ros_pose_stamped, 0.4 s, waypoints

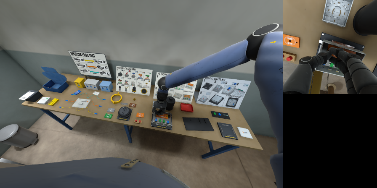R 624 23 79, 0 -1 -100, 36 -93 1, 0, tips 0 -6 176, 15 6 178, -15 6 178. Base. Camera 134 22 850, 64 22 -74, 32 -95 0
pose: {position: {x: 0.6242, y: 0.0228, z: 0.0793}, orientation: {x: 0.983, y: 0.183, z: 0.001, w: 0.004}}
gripper: {position: 0.0000}
thumb: {thumb_x: 0.0000, thumb_y: -0.0064, thumb_z: 0.1761}
index: {index_x: 0.0152, index_y: 0.0060, index_z: 0.1779}
middle: {middle_x: -0.0152, middle_y: 0.0062, middle_z: 0.1780}
base: {forward: 0.0000, left: 0.0000, turn_left: 0.000}

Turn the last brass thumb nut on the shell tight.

pose: {position: {x: 0.6223, y: 0.0220, z: 0.0756}, orientation: {x: 0.860, y: 0.511, z: -0.001, w: 0.004}}
gripper: {position: 0.0004}
thumb: {thumb_x: 0.0000, thumb_y: -0.0056, thumb_z: 0.1760}
index: {index_x: 0.0152, index_y: 0.0052, index_z: 0.1778}
middle: {middle_x: -0.0152, middle_y: 0.0062, middle_z: 0.1770}
